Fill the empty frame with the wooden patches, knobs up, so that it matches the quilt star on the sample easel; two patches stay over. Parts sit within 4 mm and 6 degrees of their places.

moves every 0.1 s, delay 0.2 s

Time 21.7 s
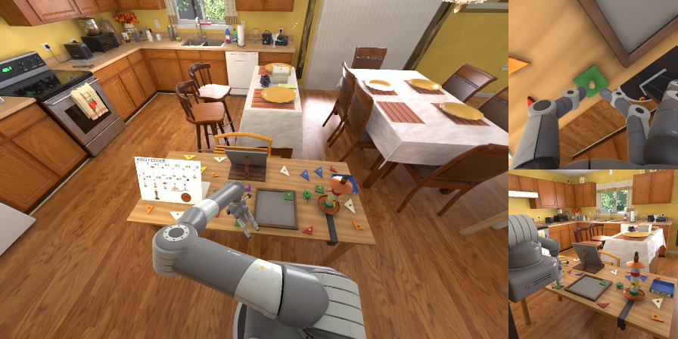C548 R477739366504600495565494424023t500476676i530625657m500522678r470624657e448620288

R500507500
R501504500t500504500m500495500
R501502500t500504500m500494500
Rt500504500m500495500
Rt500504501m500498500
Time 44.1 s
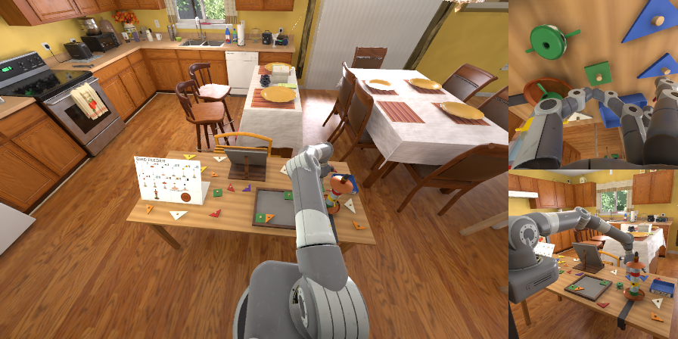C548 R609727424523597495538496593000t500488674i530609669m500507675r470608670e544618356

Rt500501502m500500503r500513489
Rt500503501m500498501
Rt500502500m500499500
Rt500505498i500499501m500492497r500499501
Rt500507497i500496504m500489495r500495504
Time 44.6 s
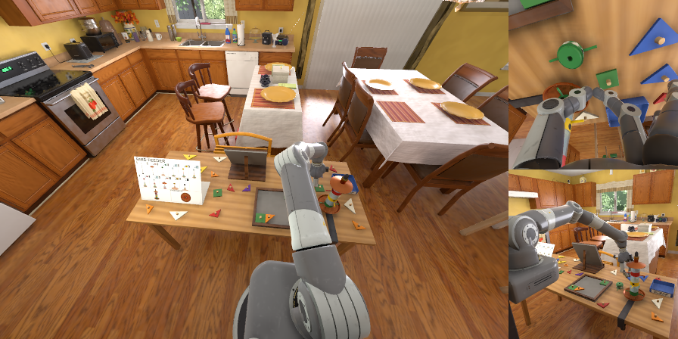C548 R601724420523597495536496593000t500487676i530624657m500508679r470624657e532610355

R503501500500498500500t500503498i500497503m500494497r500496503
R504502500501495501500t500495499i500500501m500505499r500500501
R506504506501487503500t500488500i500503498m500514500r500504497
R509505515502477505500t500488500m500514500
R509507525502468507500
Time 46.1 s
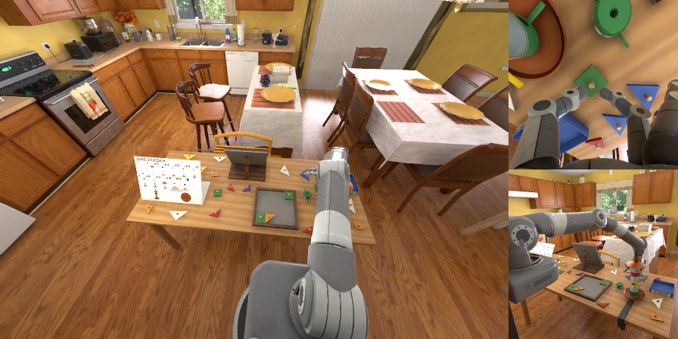C548 R615737427496600504431494573023t500476676i530624657m500522678r470624657e571620351

R499500500
R499501500
R500506500
R500512500
R500514500
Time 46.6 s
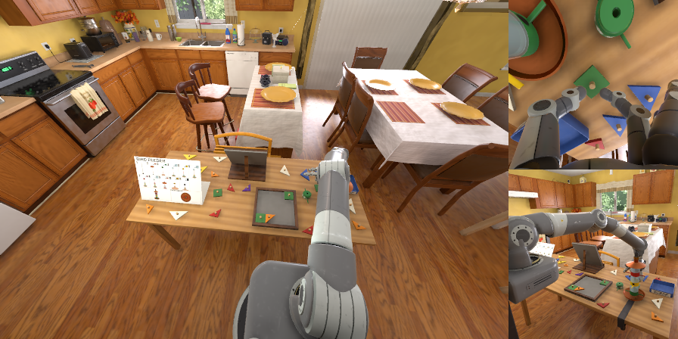C548 R615737427496600504431494572023t500476676i530624657m500522678r470624657e571621351

R500511501t500502500m500499500
R500507500t500504500m500496500
R500505500t500504500
Rt500504500m500496500
Rt500504500m500496500
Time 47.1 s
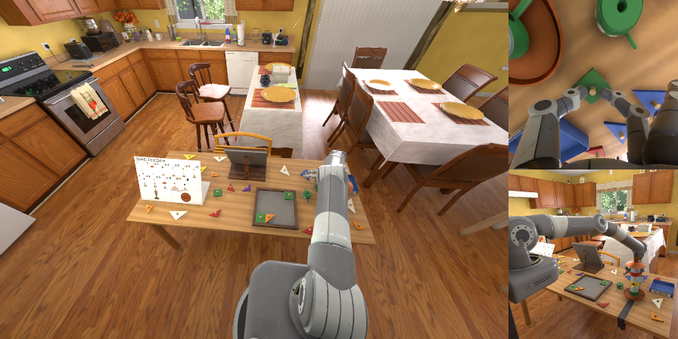C548 R615743428496600504431494572019t500478676i530624657m500520678r470624657e572627351

Rt500504500m500496500
Rt500504500m500496500
Rt500501500m500496500
Rt500502499i500499501m500496498r500499501
Rt500506497i500495505m500490495r500494505
R500495499t500510495i500493506m500485493r500493506
R500487500t500510496i500492507m500486494r500492506
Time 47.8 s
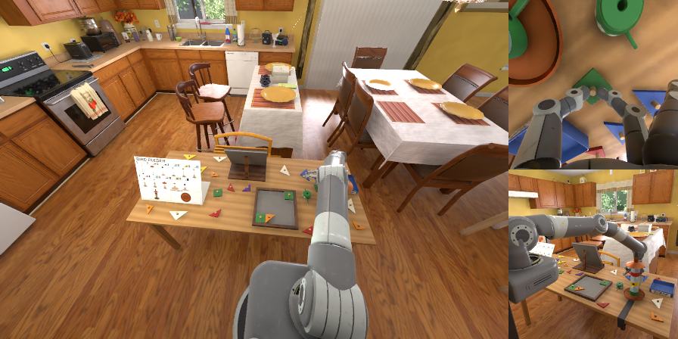C548 R615743428496600504431494572010t500482676i530624657m500515678r470624657e572627351

R499476501i500491507r500492506
R497469500500499500500i500493505r500492506
R488466502500495500500i500494504r500492505
R476468505499490500500i500496503r500492505
R460476505499483500500i500495503r500492505
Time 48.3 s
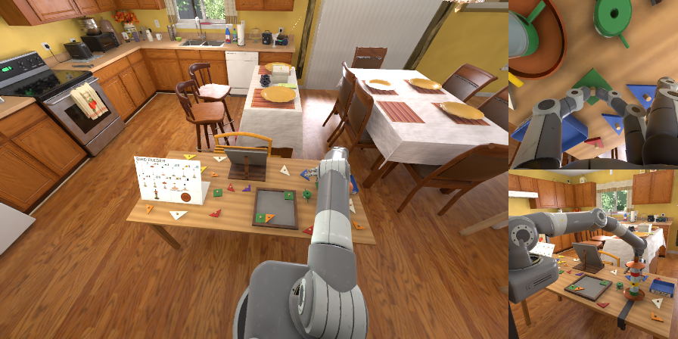C548 R615736428496600505431494572007t500483675i530614666m500514677r470614665e570618351

R446486502499477500500r500492505
R441494490499474500500i500498501r500492504e468469500
R441498477500472500500i500498501e469462496
R452499462500473500500i500497502r500496502e478458491
R464499451499474501500r500496502e488457486
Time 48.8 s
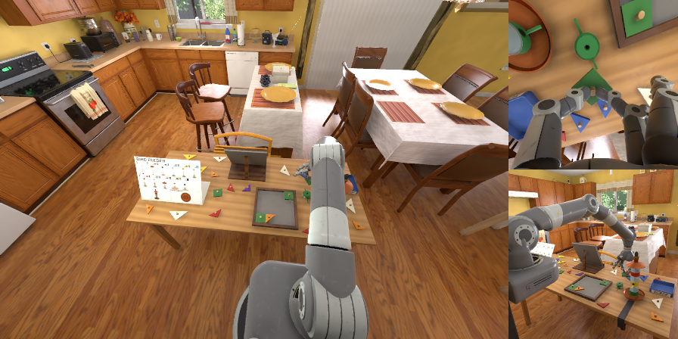C548 R591723428495600503410494544007t500483675i530605672m500514677r470601674e557600352

R475500443499474501500
R481500438499473500500
R483500434499472500500i500501499
R483500434499471500500
R479502438499472501500
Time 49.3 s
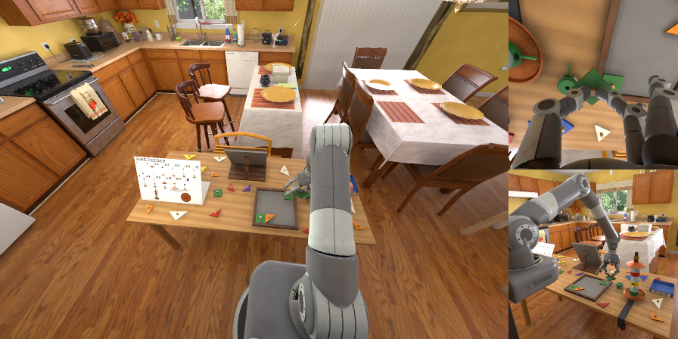C548 R573724404494600501400494498007t500483675i530603673m500514677r470595676e552577344

R473507444498474501500i500498501e499484489
R472513457498479500500e493496498
R473519473499484500500e496506505
R482520486499490500500i500497501e500511508
R491516494
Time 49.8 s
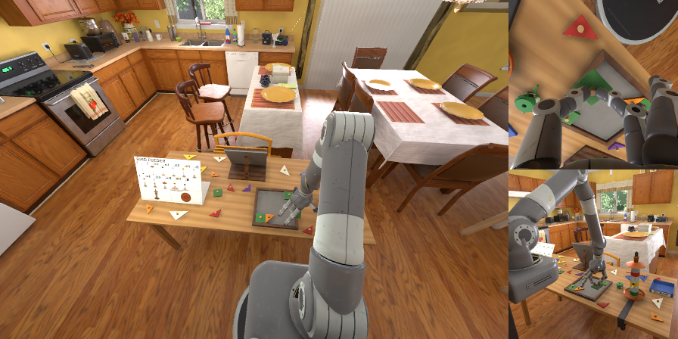C548 R559726369495600497416494445007t500483675i530602673m500514677r470595677e554565336

R497509498500499500500
R499503500i500496501
hold
hold
R500506500
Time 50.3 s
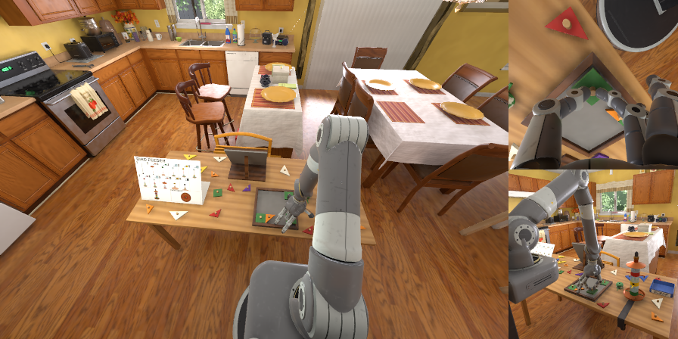C548 R554733365496600497422494437007t500483675i530598675m500514677r470595677e553570339

R500513500
R500513500
R500508500
R500506500
R500506500
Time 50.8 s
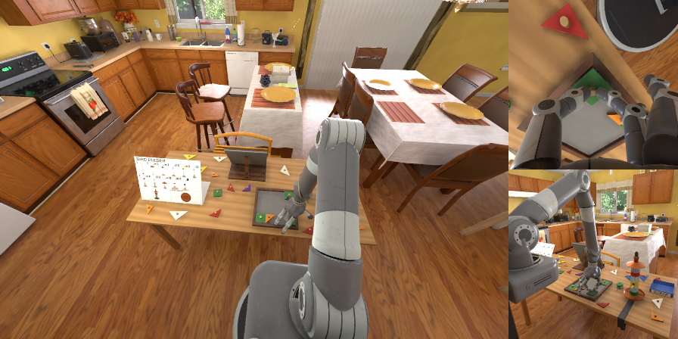C548 R554738365496600496422494438007t500483675i530595676m500514677r470595677e554573341

R500506500
R500505500
R500503500
hold
hold
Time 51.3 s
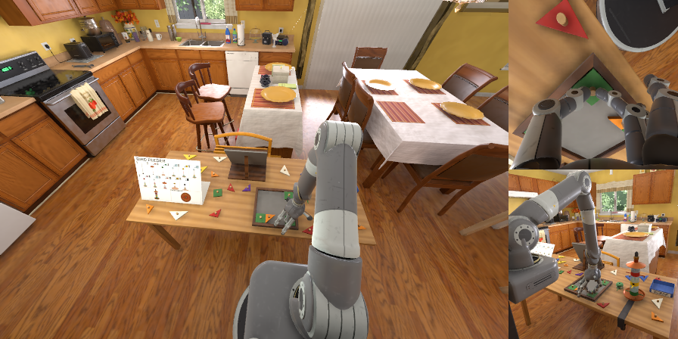C548 R554741365495600496422494438007t500483675i530595676m500514677r470595677e555576343

Rt500507498m500490496
Rt500502499m500496499
Rt500499500m500501500
Rt500498500m500502500
Rt500498500m500502500
hold
Rt500499500i500502499m500501500r500502499
Ri500504498m500501500r500504498
R500499500t500497500m500503500
R500495500
R500490500t500497500i500511495m500503500r500511494
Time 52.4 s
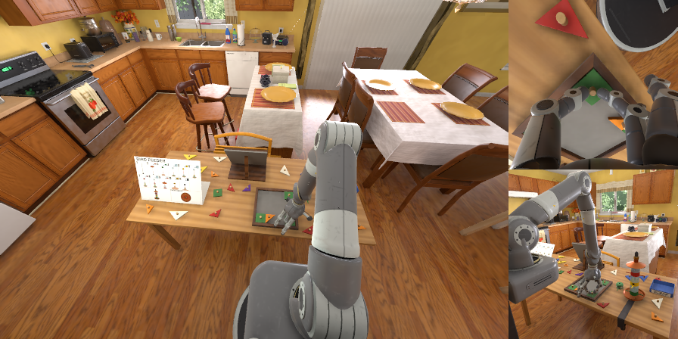C548 R554741365496600497422494438013t500480675i530597675m500517677r470596676e555576343

R498485500t500498500i500518490m500503500r500516490
R494483501t500498500i500519488r500516490
R483485502500499500500i500514489r500515489
R470489503i500509492m500501501r500511492
R455494505499498500500i500506495r500508493
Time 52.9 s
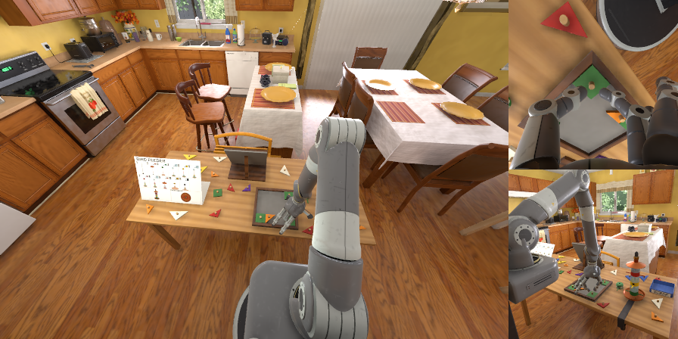C548 R553736366496600497422494438020t500477675i530611667m500521677r470609668e553571340

R444498506r500505496e456500501
R438500507500498500500e451503500
R436500507500498500500e451504498
R436500507500498500500e452505496
R436500507500498500500e454507493
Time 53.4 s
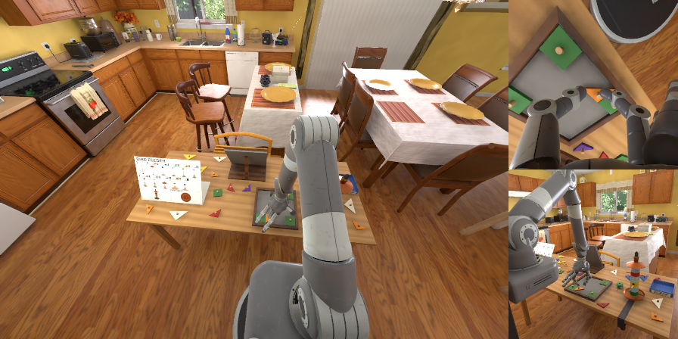C548 R527732368496600496424494435023t500476675i530624657m500522678r470625657e533569339

R436500507500498501500e456508491
R436500507500497501500e457509490
R436500507e459512490
R435500507501498500500
R435500507501498500500
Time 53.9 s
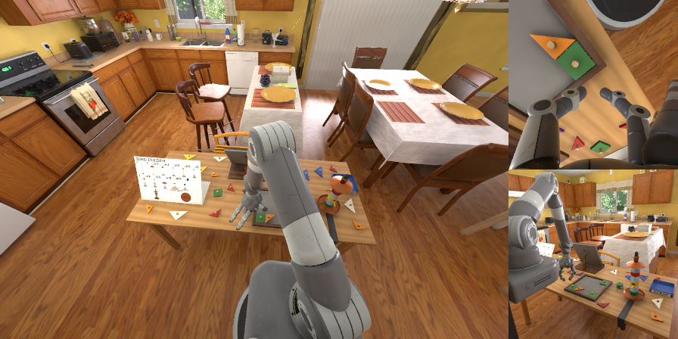C548 R495732372495600496426494433023t500476675i530624657m500522678r470625657e508574336

R437500507500498500500
R438501507500498501500
R441503507500497501500
R451507505e474525492
R463510504501499500500
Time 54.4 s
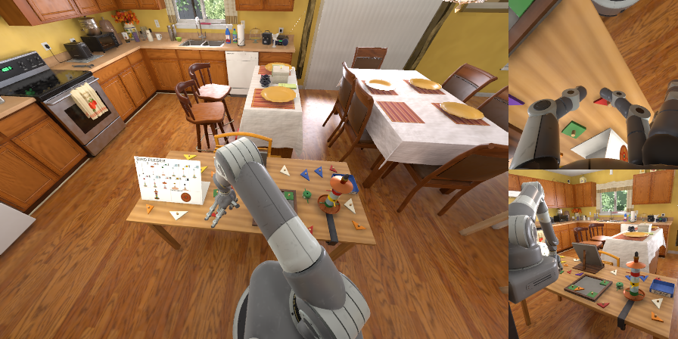C548 R456732377496600495429494430023t500476675i530624657m500522678r470625657e488583330

R478510502
R490507501
hold
R499501500
R500500500
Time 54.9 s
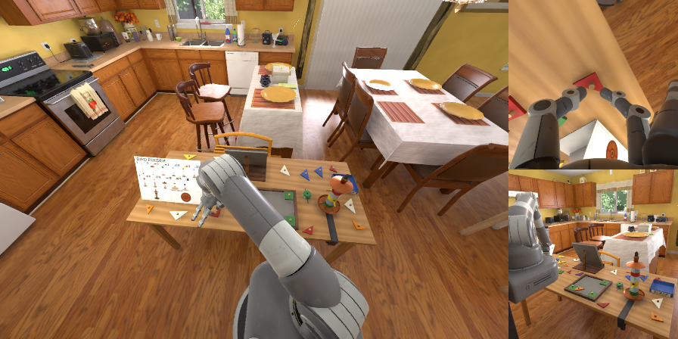C548 R439737378497600495431494428023t500476675i530624657m500522678r470625657e478594327

hold
hold
hold
R501507500
R501514501
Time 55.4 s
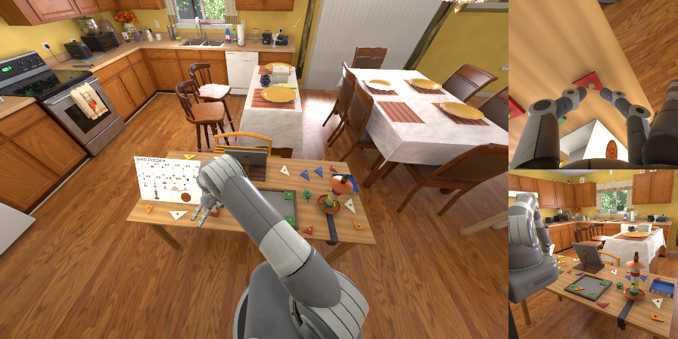C548 R438737379496600496431494428023t500476675i530624657m500522678r470625657e478594327

R501514501
R500510500t500503501m500495500
R500507499t500504501m500494500
R501505500t500504500
Rt500506500m500494500
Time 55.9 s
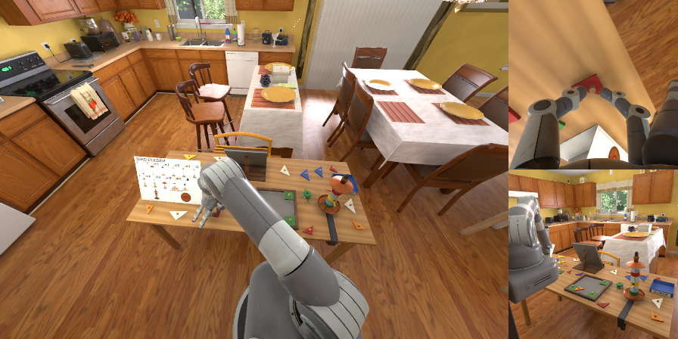C548 R438743379496600496431494428022t500476676i530624657m500521678r470625657e478599328

Rt500505500m500494500
Rt500505500m500494500
Rt500502499m500496498
Rt500505497i500497503m500490495r500498502
Rt500509496i500493506m500484493r500494506
R500499500t500510496i500493506m500483493r500491507
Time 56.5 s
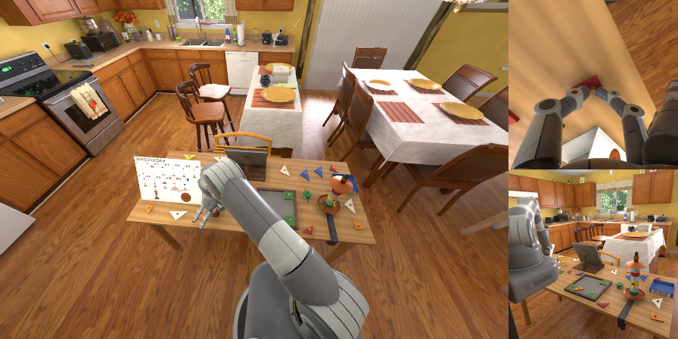C548 R438744379496600496431494428009t500482676i530624657m500515679r470625657e477599329

R500495500t500510496i500492506m500483493r500492506
R500489500i500492506m500484493r500492506
R503482500i500492506r500492505
R507478500500499500500i500492505r500492505
R518479501i500492505r500492505
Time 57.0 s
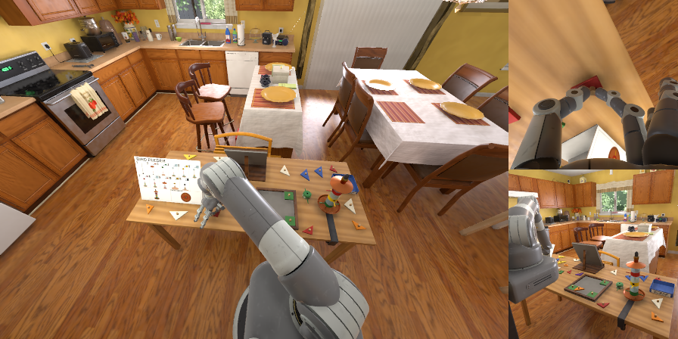C548 R438741379496600496431494428007t500483675i530614665m500513678r470615665e478597328

R531484502500498500500i500494504r500492505
R546491503499498500500i500493504r500492505e524479509
R557497503499497500500i500495502r500492504e529481512
R563500503499497500500i500498501e534484515
R565500503500497500500i500497501e537485515
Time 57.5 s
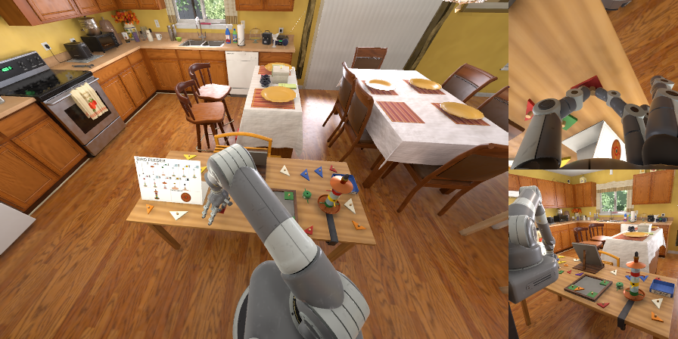C548 R452732380496600496433494426007t500483675i530604673m500513678r470602673e486585330

R566500503500497500500i500496502r500497501e539487514
R565500503499497500500e540490514
R564500503499497500500i500496501
R561500503500497499500
R550501502500497499500
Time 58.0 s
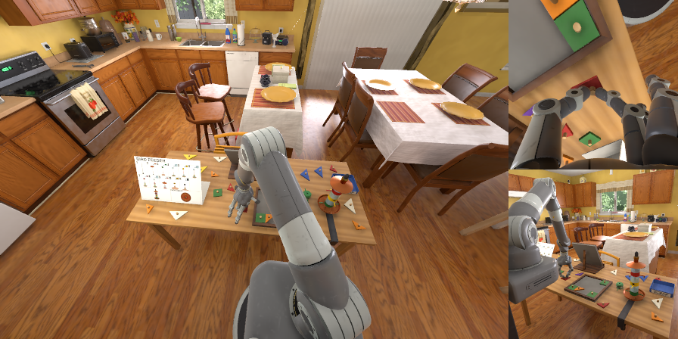C548 R487732381496600495437494422007t500483675i530598675m500513678r470595676e507577338

R538502501
R523503501
R511503501
R504502500
R501500500500499500500
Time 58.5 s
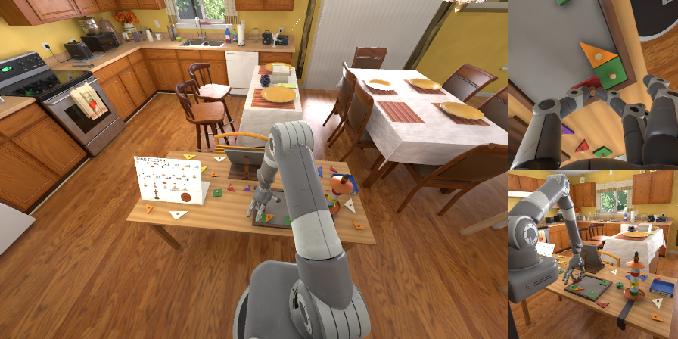C548 R512733382496600495441494420007t500483675i530595676m500513678r470595676e523576342

hold
hold
R499506500
R499512500500499500500
R500512500
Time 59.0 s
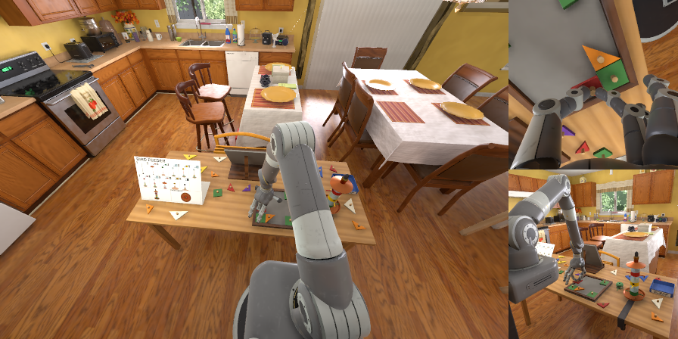C548 R513734382496600495441494419007t500483675i530595676m500513678r470595676e524576342

R501509500501499500500
R500507500
R500506500
R500506500
R500505500
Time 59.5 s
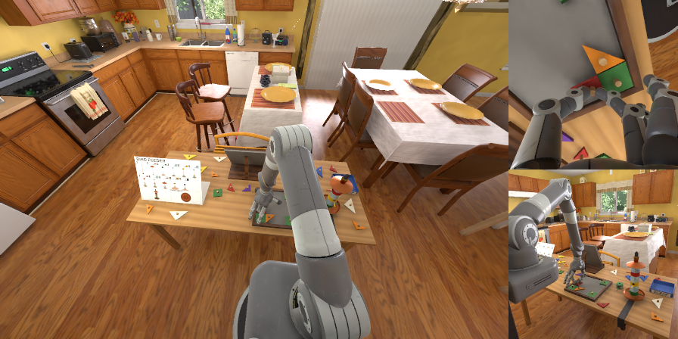C548 R513739382496600496443494418007t500483675i530595676m500513678r470595676e524580345

hold
R500500500
R500500500
hold
Rt500508497m500488495
Rt500503499m500496498
Rt500499500m500501500
